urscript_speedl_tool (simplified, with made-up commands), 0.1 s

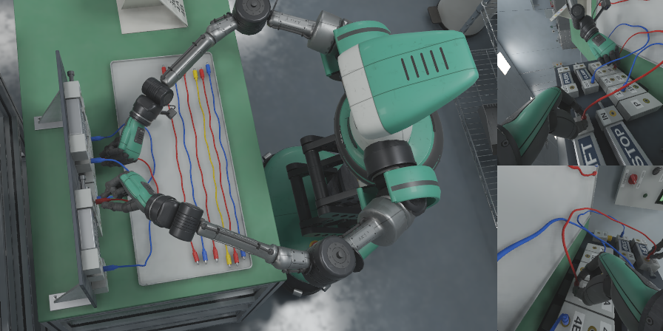R -166 1535 595, -82 54 -21, 25 0 -97, 1, tips 14 35 124, 16 58 127, 7 45 63, -10 43 56, -22 42 51. L -134 1331 420, -83 55 -14, 17 0 -99, 0, tips 15 -37 124, 17 -58 126, 7 -45 63, -10 -43 56, -22 -42 51. Base. Camera 1592, 12 93 36, 99 -13 0

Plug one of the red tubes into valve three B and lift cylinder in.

right: speedl(in_tool([0.029, 0.008, -0.030, 0.27, -0.09, 0.07]), a=5)
right: rq_move(246)
right: set_thumb([-0.003, -0.020, 0.002])
right: set_index([-0.003, 0.020, 0.003])
right: set_middle([0.000, 0.000, 0.000])
right: set_ring([0.000, 0.000, 0.000])
right: set_little([0.000, 0.000, 0.000])
left: speedl(in_tool([0.000, 0.000, 0.000, 0.00, 0.00, 0.00]), a=5)
left: rq_move(255)
left: set_thumb([0.000, 0.000, 0.000])
left: set_index([0.000, 0.000, 0.000])
left: set_middle([0.000, 0.000, 0.000])
left: set_ring([0.000, 0.000, 0.000])
left: set_little([0.000, 0.000, 0.000])
set_base([0.000, 0.000, 0.00])
